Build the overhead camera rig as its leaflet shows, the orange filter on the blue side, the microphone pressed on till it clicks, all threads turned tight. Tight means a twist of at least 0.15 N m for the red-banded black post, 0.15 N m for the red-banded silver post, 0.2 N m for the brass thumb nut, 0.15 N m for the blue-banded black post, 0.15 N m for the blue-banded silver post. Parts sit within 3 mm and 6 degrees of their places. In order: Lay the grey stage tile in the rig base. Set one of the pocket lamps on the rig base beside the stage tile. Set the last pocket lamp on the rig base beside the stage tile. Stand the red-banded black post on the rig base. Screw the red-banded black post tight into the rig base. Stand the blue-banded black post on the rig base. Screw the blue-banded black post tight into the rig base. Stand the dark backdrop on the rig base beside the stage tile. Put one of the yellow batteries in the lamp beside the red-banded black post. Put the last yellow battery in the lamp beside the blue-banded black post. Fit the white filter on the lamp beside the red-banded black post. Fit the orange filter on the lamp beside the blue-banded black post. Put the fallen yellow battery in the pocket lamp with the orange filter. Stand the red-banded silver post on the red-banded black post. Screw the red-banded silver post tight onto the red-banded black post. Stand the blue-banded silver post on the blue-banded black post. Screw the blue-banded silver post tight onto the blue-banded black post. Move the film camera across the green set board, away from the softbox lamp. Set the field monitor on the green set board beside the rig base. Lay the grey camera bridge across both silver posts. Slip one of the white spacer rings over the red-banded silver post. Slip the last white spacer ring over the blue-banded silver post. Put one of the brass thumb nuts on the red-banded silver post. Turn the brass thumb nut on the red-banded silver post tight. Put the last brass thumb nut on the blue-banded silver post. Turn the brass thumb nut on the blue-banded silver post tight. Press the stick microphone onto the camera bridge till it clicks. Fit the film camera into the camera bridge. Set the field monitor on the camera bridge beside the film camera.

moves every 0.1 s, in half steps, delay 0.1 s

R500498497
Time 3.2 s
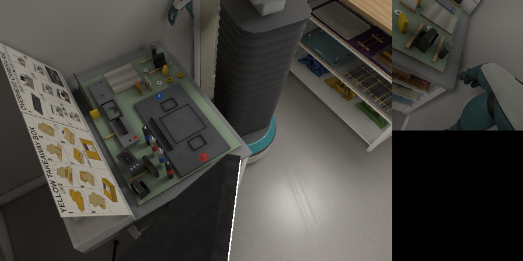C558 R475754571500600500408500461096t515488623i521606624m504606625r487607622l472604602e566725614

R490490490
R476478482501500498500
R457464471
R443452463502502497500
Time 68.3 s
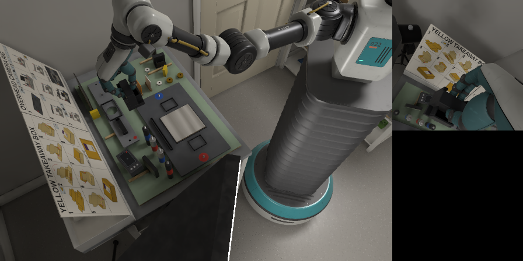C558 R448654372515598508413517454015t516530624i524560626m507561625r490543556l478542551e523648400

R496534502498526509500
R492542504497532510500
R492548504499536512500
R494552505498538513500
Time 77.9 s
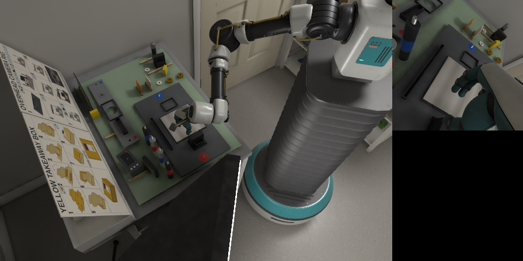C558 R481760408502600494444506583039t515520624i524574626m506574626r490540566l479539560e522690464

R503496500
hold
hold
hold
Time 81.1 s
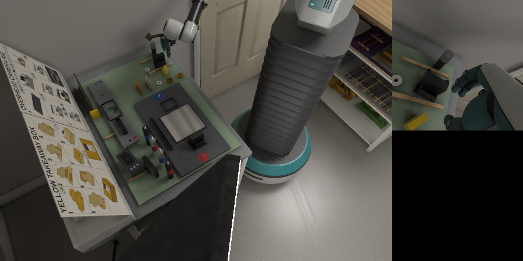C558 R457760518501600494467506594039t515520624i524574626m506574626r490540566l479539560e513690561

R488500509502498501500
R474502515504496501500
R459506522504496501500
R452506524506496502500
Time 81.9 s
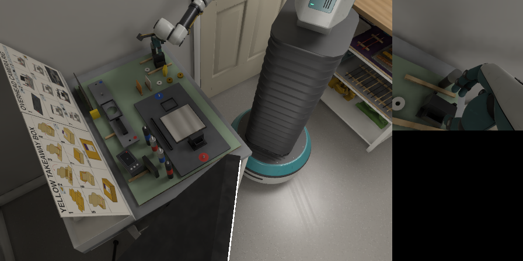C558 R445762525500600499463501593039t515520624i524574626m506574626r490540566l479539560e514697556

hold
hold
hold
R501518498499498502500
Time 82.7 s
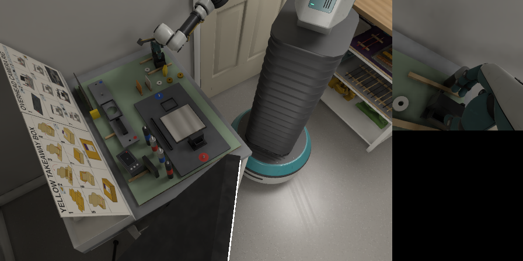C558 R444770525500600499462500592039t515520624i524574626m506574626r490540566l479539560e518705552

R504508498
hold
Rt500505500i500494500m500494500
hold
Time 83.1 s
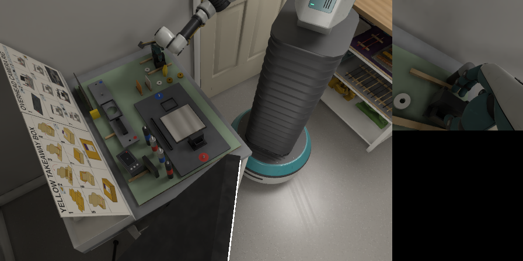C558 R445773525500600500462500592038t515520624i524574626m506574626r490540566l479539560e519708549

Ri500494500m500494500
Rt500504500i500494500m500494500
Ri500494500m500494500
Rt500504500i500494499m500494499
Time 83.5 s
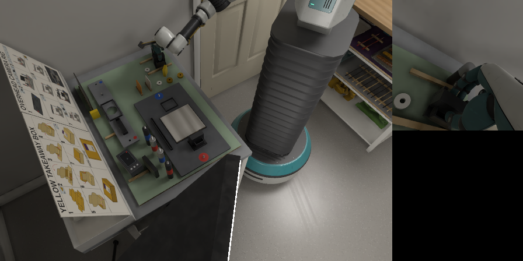C558 R445773525500600500462500592024t515526624i524565626m506565626r490540566l479539560e519708549

Rt500504500i500493499m500494499
Rt500504500i500494500m500497500
Rt501510497i499496498m499496498r500500499l500500499
Rt502522492i498491496m499490495r500500497l501500497
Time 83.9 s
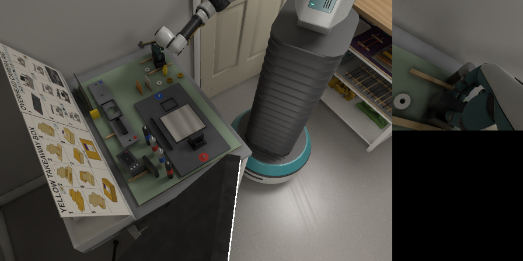C558 R444773525500600500462500592018t515528625i524560626m507561626r490540566l479539560e519708549

Rt503531488i497486494m499486493
Rt503529488r500500497l501501497
Rt503529488i498484494m499485493r500500497l501500497
Ri498484494r500500497l500500498
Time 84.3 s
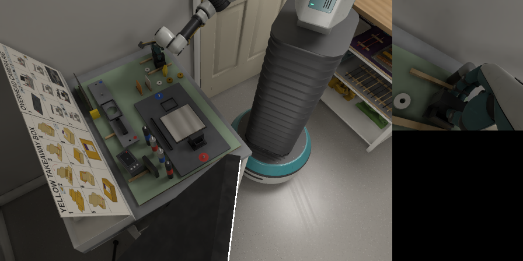C558 R444773525500600500462500592015t515531624i523561625m506561625r490540563l479539556e519708549

Rr500500497l500500498
hold
R500482500r500501497l500501498
R500460500
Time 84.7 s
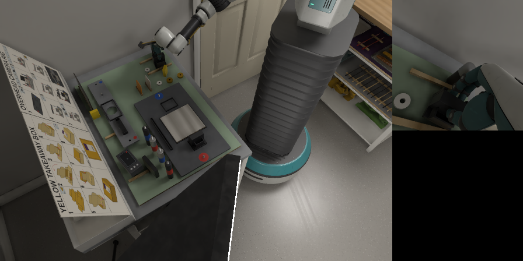C558 R445773525500600500462500592015t515531624i524560625m505561625r491540560l479539554e519708549

R497444490499492502500
R492444474499480502500r499501498l500501499
R487452460500468500500
R483458452502462501500
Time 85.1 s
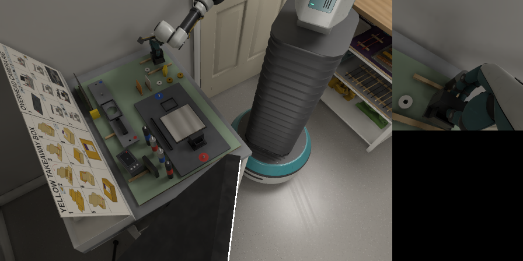C558 R443763522499600499454500589015t515531624i524560625m505561625r490541557l479541552e516702554

R483464450500460503500r500502499l500501499
R485466449499460502500
R489470452498462499500
R491472451498462499500
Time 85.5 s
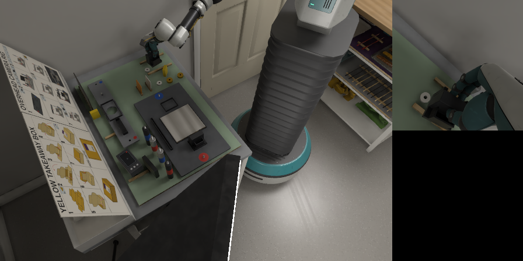C558 R440757512499600499432500573015t515531624i524560625m505561625r490543556l478542551e515700553

R494476451500460497500
R497478450500460497500
R499480452501460496500
R500482453501460496500
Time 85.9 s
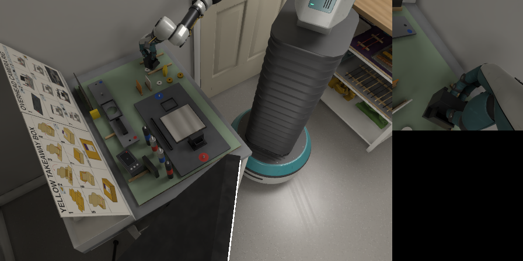C558 R438753503501600499414502552015t515531624i524560625m505561625r490543556l478542551e514700552

R503484455499462494500
R505486456499462494500
R507488458501462496500
R507490458502460494500
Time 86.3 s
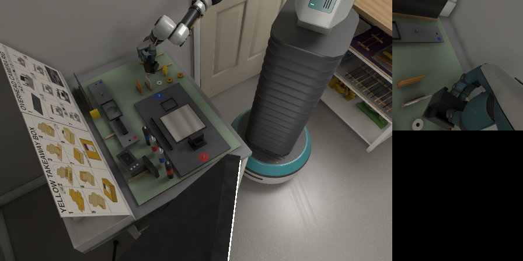C558 R438751494505600500404505527015t515531624i524560625m505561625r490543556l478542551e513700550

R508490459500462493500
R510492460500462493500
R510494460501462496500
R510496463501460496500
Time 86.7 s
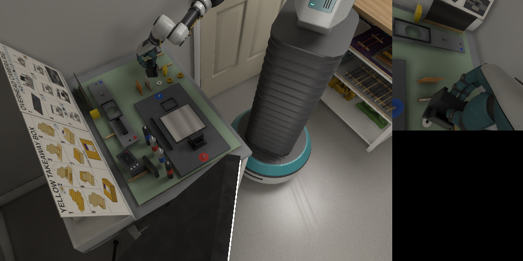C558 R440750486510599503400510500015t515531624i524560625m505561625r490543556l478542551e513701548

R511496466502460494500
R511496466502460494500
R511498466499462494500
R512498467501462496500
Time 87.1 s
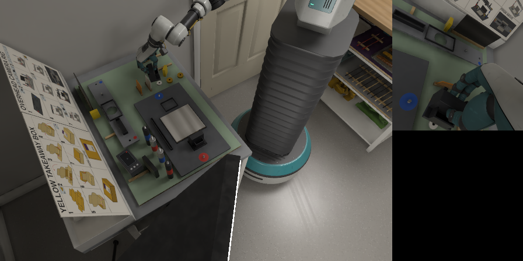C558 R442750479512599507405514473015t515531624i524560625m505561625r490543556l478542551e513703544

R513500470501462496500
R513500470501460496500
R513500472501460496500
R515502474500460497500
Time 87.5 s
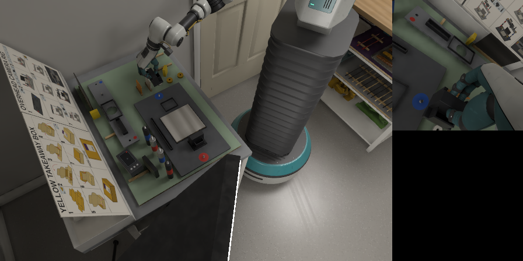C558 R444750473513599511416517449015t515531624i524560625m505561625r490543556l478542551e513704541

R515504474500462497500t502529488i496483493m500485493
R513504475500462497500
R513504475500460497500
R514506478500460497500
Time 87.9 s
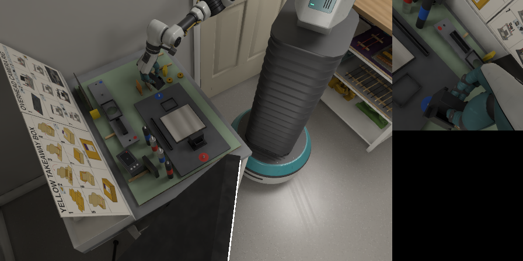C558 R446752468511598515433519428015t515531624i522561625m506561625r490543556l478542551e513705537

R515506476497460498500
R515506479497462498500
R515504479497462498500
R516506482498462499500
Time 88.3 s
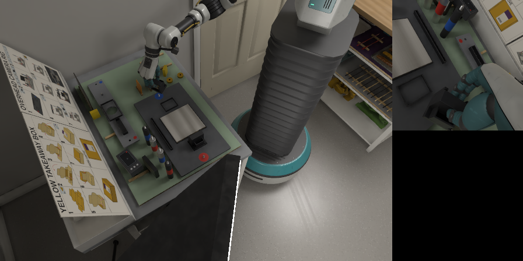C558 R449754464509598516456519412015t515531624i522561625m506561625r490543556l478542551e512706532

R518506483497460500500
R516508485496460499500
R518508486494460498500
R518508486494460498500
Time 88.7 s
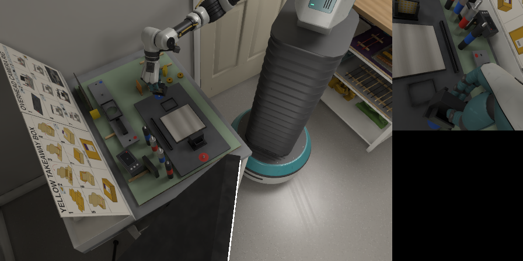C558 R451756460505599516481517403015t515531624i522561625m506561625r490543556l478542551e512707528

R520506487494462501500
R520506487493462500500
R523506489493462500500
R522506491491462498500
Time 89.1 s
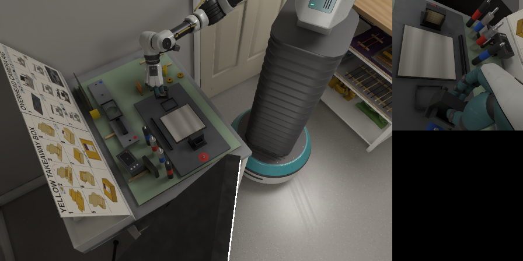C558 R454759457502599513508512401015t515531624i522561625m506561625r490543556l478542551e512707524

R522506491491462498500
R522506491491462498500
R523506492491462498500
R522506494491462498500
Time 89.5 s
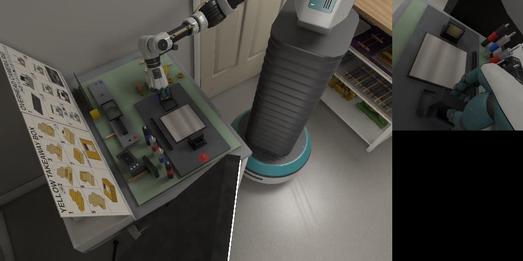C558 R458761455500600507534506406015t515531624i522561625m506561625r490543556l478542551e512707520

R519504494491466498500
R518504496493474500500
R512500497496482499500
R508498499
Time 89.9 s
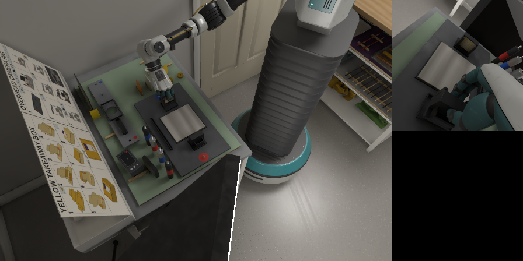C558 R461763454500600501554501416015t515531624i522561625m506561625r490543556l478542551e512706515

Ri499484494
hold
hold
hold
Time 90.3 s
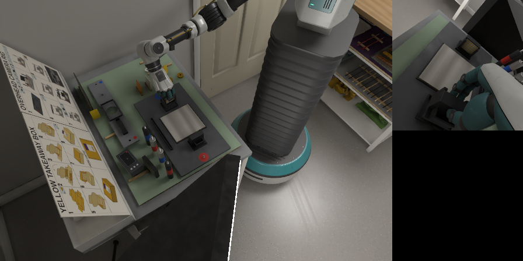C558 R462763453501600501556500417015t515531624i524560625m507561625r490543556l478542551e512706514

hold
R504494505
R504494505499500502500
hold
R504496501
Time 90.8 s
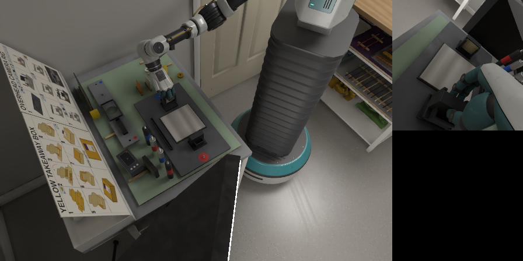C558 R462763454500600501556501417015t515531624i524560625m507561625r490543556l478542551e512706515

hold
hold
R506502499500502500500
R506508499498506499500
R506512499498508499500
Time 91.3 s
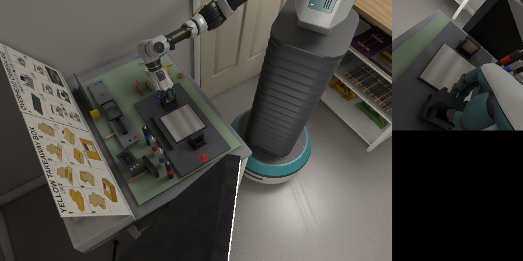C558 R462763454500600501555500417015t515531624i524560625m507561625r490543556l478542551e512707515

R504510501497506500500
R504504501499504502500
hold
hold
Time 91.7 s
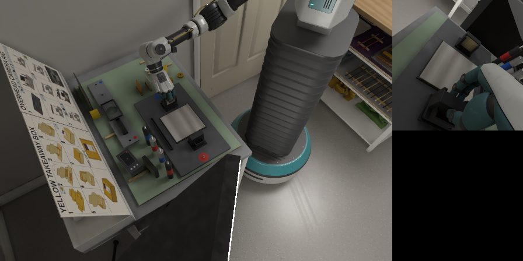C558 R462766454501600499552499414015t515531624i524560625m507561625r490543556l478542551e513708516

hold
R502494501497500500500
R502494504492500501500
R504492505489500502500
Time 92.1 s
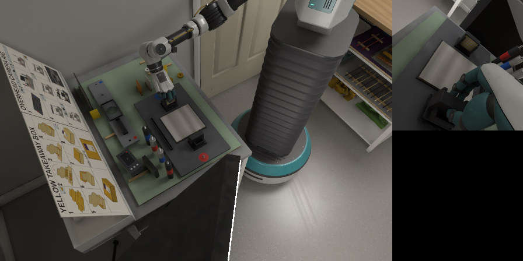C558 R462766454500600498551498414015t515531624i524560625m507561625r490543556l478542551e513708517

R505492506489500502500t504529489i497484494
R504490505489500502500
R504492505487500500500
R502494504489500502500
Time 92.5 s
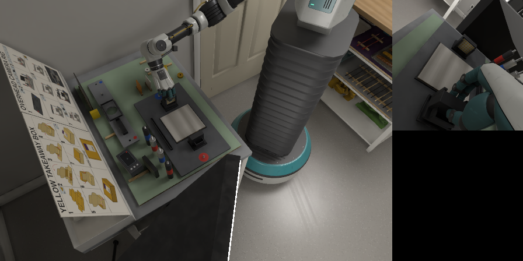C558 R462765454499600490551492415015t515530624i524560625m507561625r490543556l478542551e512707522

R502498504
R503502500497500500500
R503506500
R504504501
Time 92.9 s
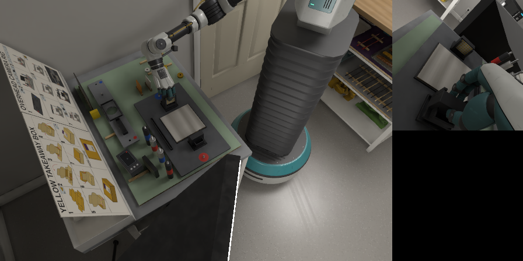C558 R462766455499599486551489415015t515530624i524560625m507561625r490543556l478542551e512707525

R504502505
R504498508
R504496508
R505496504502500501500
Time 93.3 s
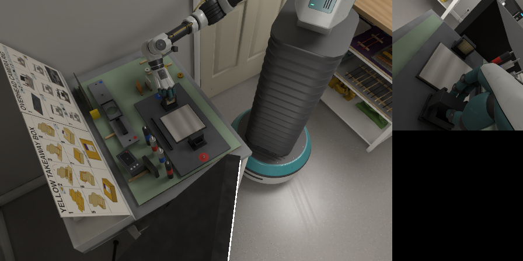C558 R462767455499599486551489415015t515530624i524560625m507561625r490543556l478542551e512707525

R504498498507500500500
R502500494511500498500
R502500491513500500500
R500500493513500500500
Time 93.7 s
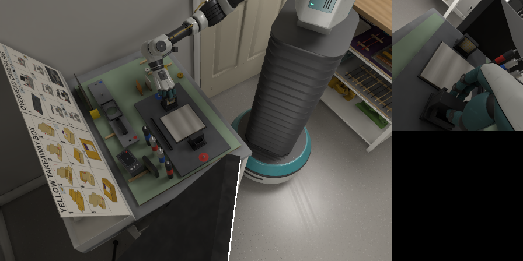C558 R462768455500600491551492414015t515530624i524560625m507561625r490543556l478542551e513708523

R503500492513500500500
R502500494511500498500
R504502495
R502502497503500500500
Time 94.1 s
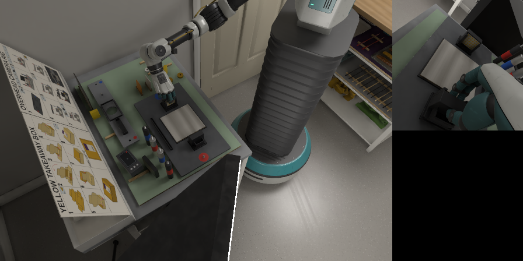C558 R462769454500600499551499414015t515530624i524560625m507561625r490543556l478542551e513708516

hold
hold
Rt505530488
hold
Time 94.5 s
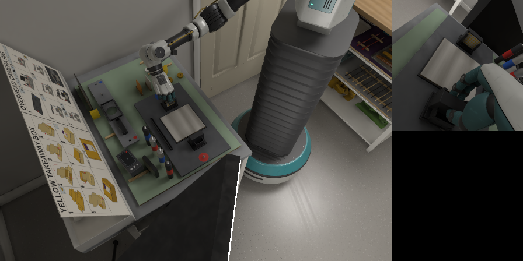C558 R462769453501600500551499414015t515530624i524560625m507561625r490543556l478542551e513708514

R503496502t503523492i497488496m499489496
Rt501508498i499496499m500496499
Rt500499500i500501500m500501500
Rt500497500i501503500m500503500
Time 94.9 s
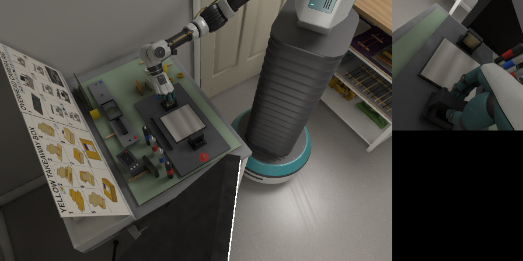C558 R462769453500600499551499414017t516529624i524561626m507561626r490543556l478542551e513708514

Rt500495499i500505499m500505499
Rt500494499i500508499m500508499r500498504l500498504
Rt500497500i500506500m500506500r500499503l500499503
Rr500498506l501498505
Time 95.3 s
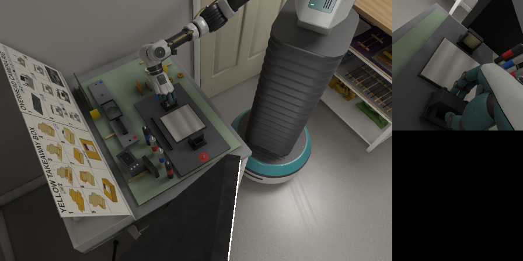C558 R462769454500600499551499414030t515523624i524568625m507568625r490542558l478541553e513708514

Rm499500500r500499504l500500503
Rt500501500r500500504l500500503
Rr500500502l500500502
Rr500500502
Rr500500502l501500501
